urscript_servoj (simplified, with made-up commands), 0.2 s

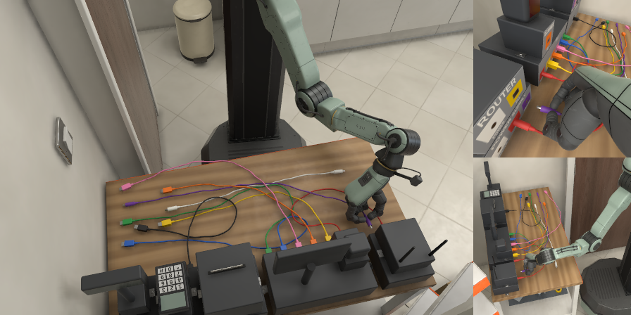R joints -31 35 82 -36 -106 111, 701 230 25, 38 20 -90, 12 -98 -17, 0, tips 22 43 128, 25 67 131, 8 54 75, -13 52 68. Torso joints 573. Base. Camera 1149 -178 1108, -55 4 -84, 9 100 -2
servoj([-0.5452, 0.6085, 1.4260, -0.6252, -1.8522, 1.9354])
rq_move(255)
set_thumb([0.022, 0.043, 0.128])
set_index([0.025, 0.067, 0.131])
set_middle([0.008, 0.054, 0.075])
set_ring([-0.013, 0.052, 0.068])
set_torso([0.573])
set_base([0.000, 0.000, 0.0000])

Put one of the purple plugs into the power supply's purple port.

servoj([-0.5319, 0.6479, 1.3402, -0.6132, -1.8183, 1.9789])
rq_move(254)
set_thumb([0.024, 0.053, 0.123])
set_index([0.027, 0.058, 0.126])
